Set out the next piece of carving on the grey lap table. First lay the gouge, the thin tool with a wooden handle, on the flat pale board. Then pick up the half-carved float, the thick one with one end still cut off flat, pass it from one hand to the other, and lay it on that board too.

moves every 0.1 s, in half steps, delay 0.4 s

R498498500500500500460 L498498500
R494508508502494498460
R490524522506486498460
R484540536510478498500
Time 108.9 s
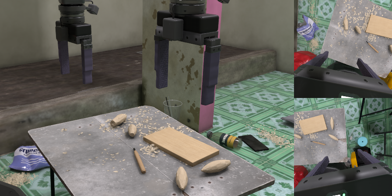C520 R518559416500600500565500424110e462444372 L451576496500600500565500424110e394450471

R478552546514472496460
R474558552516468494460
R475558554516466494460
R475558554518466494465
R475558554518466496500
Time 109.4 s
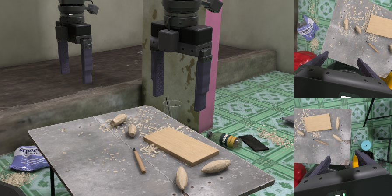C520 R516566422501600505575503434091e464446374 L451576496500600500565500424110e394450471

R475558554516466496500
R475558554516466494500
R474558552518466494500
R474560552518466494500
R474560552516466494500
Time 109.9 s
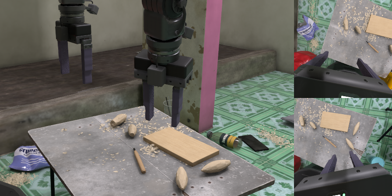C520 R509583437501598521592507462046e471453378 L451576496500600500565500424110e394450471

R472560552516466496500
R474560550518468496500
R476562546518468494500
R480554538514472494500
R484540528510478496500
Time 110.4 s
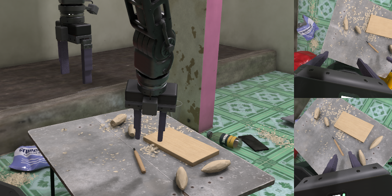C520 R502600453497593535600505496042e482467382 L451576496500600500565500424110e394450471

R490524518506486498500
hold
R498498500502500500500
hold
R500498498500500500488
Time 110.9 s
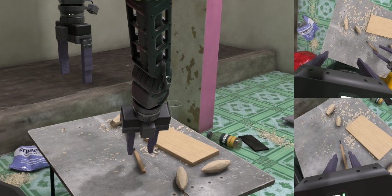C520 R496615463489589545598500522042e491487382 L451576496500600500565500424110e394450471

R500508500
R500520500
R498526500
R498524500500500500460
R500516500
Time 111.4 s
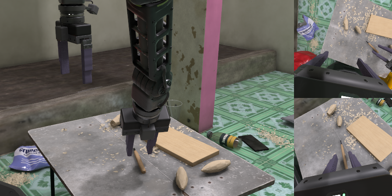C520 R496615464489588546597500523042e491489381 L451576496500600500565500424110e394450471

R500508500
hold
hold
R502498502
R512482506
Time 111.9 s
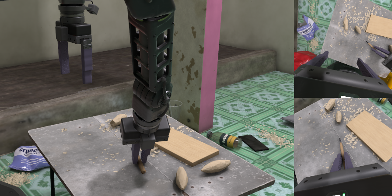C520 R496622464489588546597501523012e492494382 L451576496500600500565500424110e394450471

R528464512
R550452520500502500500
R568452529500504500500
R580466533
R588482537500502498500
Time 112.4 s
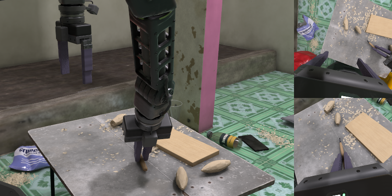C520 R498619465489588546597500523011e492494382 L451576496500600500565500424110e394450471

R592494537502504498500
R588504539
R576516531500504498500
R558526523
R532528514
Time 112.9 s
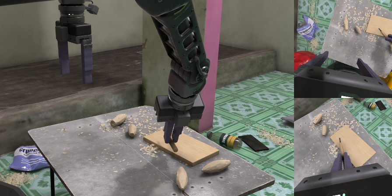C520 R520610474490588546598500521011e492497384 L451576496500600500565500424110e394450471

R512522504
R504510500
hold
hold
hold
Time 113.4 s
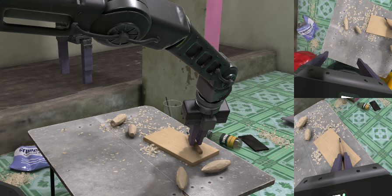C520 R535617480491588546598501519011e489517395 L451576496500600500565500424110e394450471

hold
hold
R498496500
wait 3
R498498500500500500513
hold
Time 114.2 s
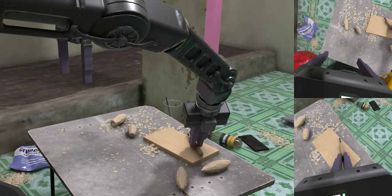C520 R535617480491588546598500519011e488518395 L451576496500600500565500424110e394450471

hold
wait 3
R500488498 L506506508500498498460
R500470498 L520520524502494498460
R494460502500504504528 L534536540504488498460
R484460506500510512500 L547548554506484496500
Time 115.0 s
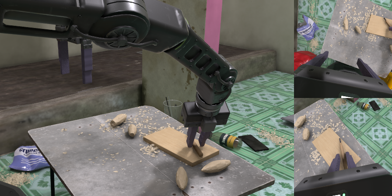C520 R535617480491588546598500519024e488518395 L451576496500600500565500424110e394450471

R474466508502516520500 L555554563508482494460
R466472510502520524500 L557556565508480494462
R462476510500520526500 L555558565506480492500
R464476512500520526500 L555560563506482492500
R464474512500522526500 L553564562508482494500
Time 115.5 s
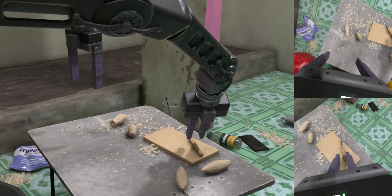C520 R534610481489588546599504515024e490512393 L458583505501600502571501430096e402458474

R464474510500522526500 L551568556508482494500
R466472512502522526500 L540562548508484494500
R466472512502522528500 L528548536506490494500
R466470512502520526500 L518530522
R468470510500520526500 L508512510502498498500
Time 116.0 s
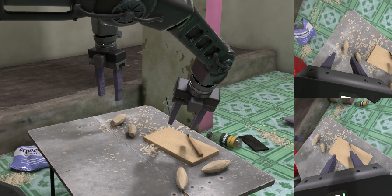C520 R524604484479584550596528495052e490507392 L474600522504600508583501444058e414482479

R468470510500522526500
R468470512502522526500
R468472512502520526500
R468472512502520526500
R472472510500518522500
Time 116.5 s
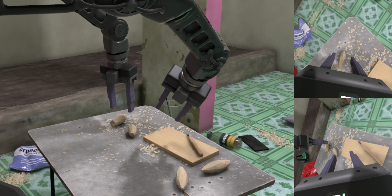C520 R515596487470576557583551476052e492504388 L481612531506599512588500452058e417499481

R476478508500512514500
R482486506500506508500 L498498498
R492492502
hold
hold
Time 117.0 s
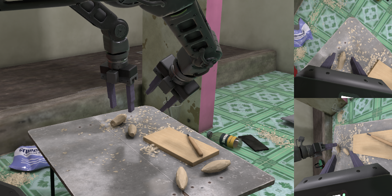C520 R507588491465568564562569462052e492500384 L481612531507599513588500452058e417499481

hold
hold
hold
L498496500
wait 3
L500522500500500500491
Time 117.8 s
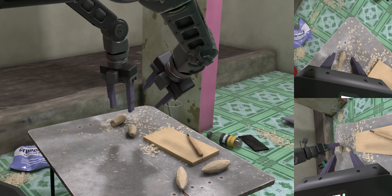C520 R505587491464567565558571460052e492499384 L481612531507599513588500452058e417499481

L500542500
L498544500
L498532502
L498518500
L500506500500500498460
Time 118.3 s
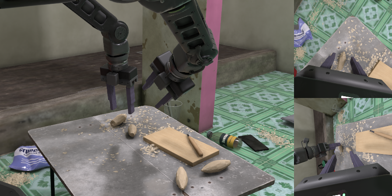C520 R505587491464567565558571460052e493499384 L481615531506599512588501452058e418501481

L500500500500500498460
L498498500500500500460
hold
hold
hold
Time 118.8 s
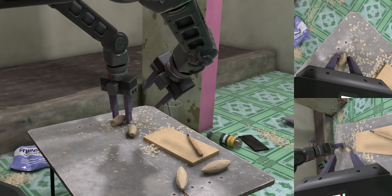C520 R505587491464567565559571460052e492499384 L481622531507599512588500452036e418508482

hold
L508482488498500498500
L520464478496502494500
L528458472490502484500
L532462466484502474500
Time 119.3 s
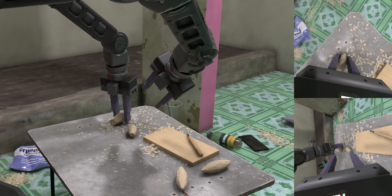C520 R505587491464567565558571460052e492499384 L481622531507599512588500452031e418508482

L536464464482504470500
L536464464480504468500
L538464462480504468500
L538464462480504468500
L538466462480504468500
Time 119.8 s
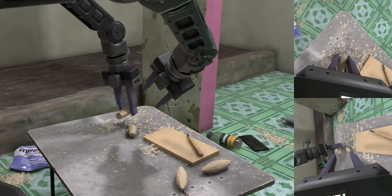C520 R505587491464567565558571460052e493499384 L488613524521598504586483451031e416498484

L538466462480504468500
L538466460482504468500
L536466464482504470500
L528472470484504476500
L518480480490502482500
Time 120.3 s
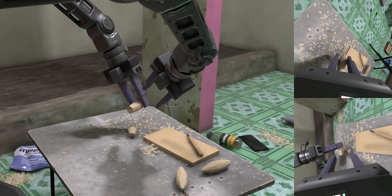C520 R505587491464567565558571460052e493499384 L498604513549586485574450454031e405493495

L510488490494502490500
L502496498498500496500
hold
hold
R492508512
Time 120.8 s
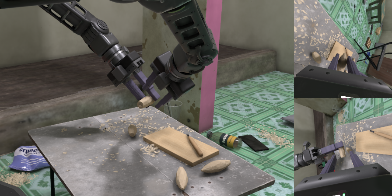C520 R505587491464567565559571460052e493499384 L506596505565571473559430460031e396499503

R484518524
R478524532
R478526534
R480524528
R488518518502502500460
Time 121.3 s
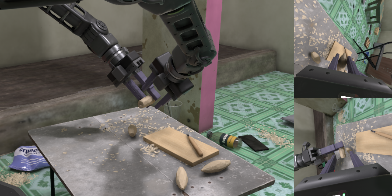C520 R504588493464567565558571460052e492499385 L506596505566570473559429461031e395500503

R494510510502502500460
R498502504500500498460
hold
R498498498500500500500
R500498498500500500460 L500498498
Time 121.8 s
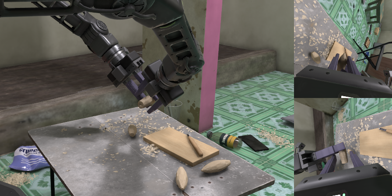C520 R499594501464566566558571460052e491505391 L506597505566570472559429461031e395500503

R498498500500500500465
hold
R498496500
hold
hold
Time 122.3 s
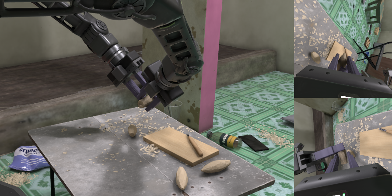C520 R499595501464567565559571460032e490506392 L506596505566570472559429461031e395500503

hold
L500500498500500500515
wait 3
R500500498
hold
L490488504
L476472510
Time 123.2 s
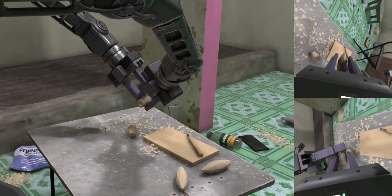C520 R499595501464567565559571460032e490505392 L506597505566570472559429461043e395500503

L456458516
L438450521
R504502496498498496500 L436454521
R512508488496496490500 L446468515
R520514480492494482500 L464484506
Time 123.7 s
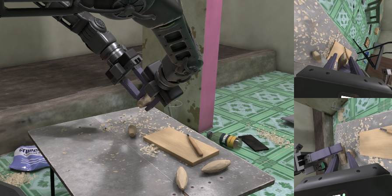C520 R499595501464567566559571460032e490506392 L504594506566570473559429461046e393497505

R526520474488492474500 L484494502
R532522470484490470500
R534524468484490470500
R534522468486490470500
R534522468486490470500
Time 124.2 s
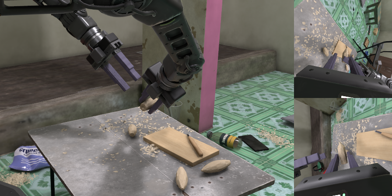C520 R502597499467571562565565460032e490504393 L490584511566570473559429461046e380486508

R534522468484490468500
R534522468484490468500
R536520468484490470500
R534522470484490470500
R532524472488490472500
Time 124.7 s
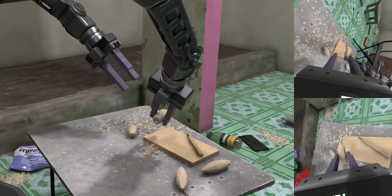C520 R511604490485586549584538460032e487496397 L489584511566570472559429461046e380486508

R528528474490492478500
R520528482494496488500
R508526492
R502518496500500498500
hold
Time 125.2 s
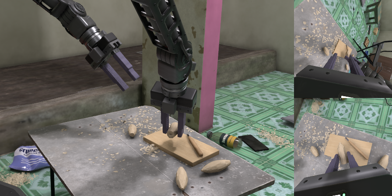C520 R520611482506593535594507466032e482491404 L489584511566570472559429461046e380486508

R498500500
hold
hold
hold
R500500500500500500515
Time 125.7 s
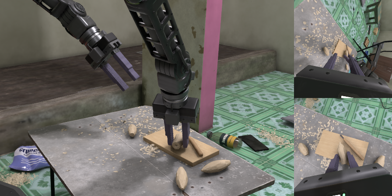C520 R523617479511594533595500468032e482494406 L489584511566570472559429461046e380486508

hold
hold
hold
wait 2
R498496498
R498480498
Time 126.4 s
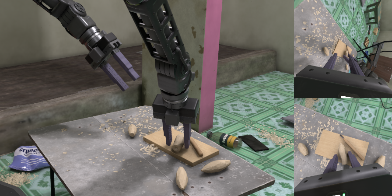C520 R523617479511594532595500468045e482495406 L489584511566570472559429461046e380486508

R498460498
R496442492
R496428484
R492424478
R490428472
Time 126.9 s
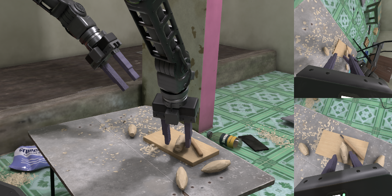C520 R523616479511594533595500468047e482493406 L489584511566570472559429461046e380486508

R492444476
R494464482
R496482490
hold
hold
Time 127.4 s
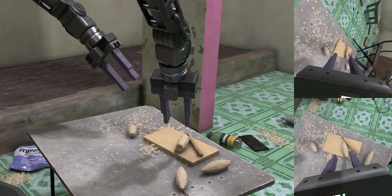C520 R521597474511594533595500467047e479476400 L489584511566570472559429461046e380486508

hold
hold
hold
hold
hold
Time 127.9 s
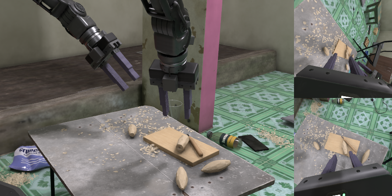C520 R521592472511594532595500468047e478472397 L489584511566570472559429461046e380486508

hold
hold
hold
hold
hold
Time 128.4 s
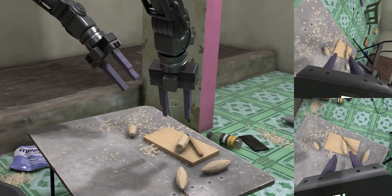C520 R521592472511594532595500468047e478472397 L489584511566570472559429461046e380486508

done
